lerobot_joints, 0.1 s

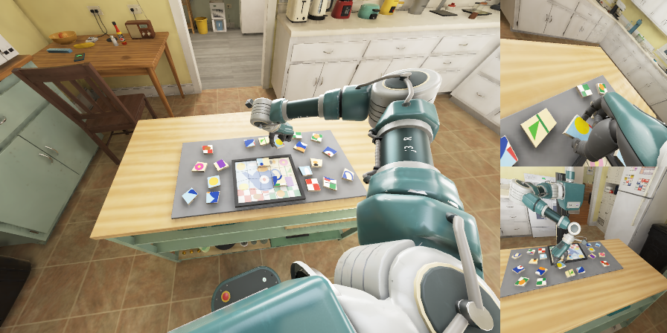R joints 96 48 -118 96 -118 89 -50, 559 -308 58, -1 -1 -100, 23 -97 0, 21, tips 15 22 124, 14 71 125, 6 44 66, -10 41 59, -21 40 54. Torso joints 655. Base. Camera 122 -29 576, 55 -19 -81, -33 -94 0
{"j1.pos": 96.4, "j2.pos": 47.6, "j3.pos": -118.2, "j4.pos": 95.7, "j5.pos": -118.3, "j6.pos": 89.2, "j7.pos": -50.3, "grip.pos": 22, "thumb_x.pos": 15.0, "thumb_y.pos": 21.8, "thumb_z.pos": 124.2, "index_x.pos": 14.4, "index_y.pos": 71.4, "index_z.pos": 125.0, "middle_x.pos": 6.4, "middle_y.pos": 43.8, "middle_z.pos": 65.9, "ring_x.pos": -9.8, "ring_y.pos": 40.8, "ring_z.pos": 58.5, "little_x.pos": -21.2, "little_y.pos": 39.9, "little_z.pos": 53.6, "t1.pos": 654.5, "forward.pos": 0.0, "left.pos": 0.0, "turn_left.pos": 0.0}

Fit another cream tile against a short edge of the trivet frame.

{"j1.pos": 93.6, "j2.pos": 42.1, "j3.pos": -114.1, "j4.pos": 93.3, "j5.pos": -108.3, "j6.pos": 100.1, "j7.pos": -31.6, "grip.pos": 6, "thumb_x.pos": 15.3, "thumb_y.pos": 30.5, "thumb_z.pos": 122.5, "index_x.pos": 15.9, "index_y.pos": 63.6, "index_z.pos": 123.7, "middle_x.pos": 6.4, "middle_y.pos": 43.8, "middle_z.pos": 63.9, "ring_x.pos": -9.9, "ring_y.pos": 41.3, "ring_z.pos": 57.3, "little_x.pos": -20.8, "little_y.pos": 40.0, "little_z.pos": 52.9, "t1.pos": 654.5, "forward.pos": 0.2, "left.pos": 0.1, "turn_left.pos": 0.0}
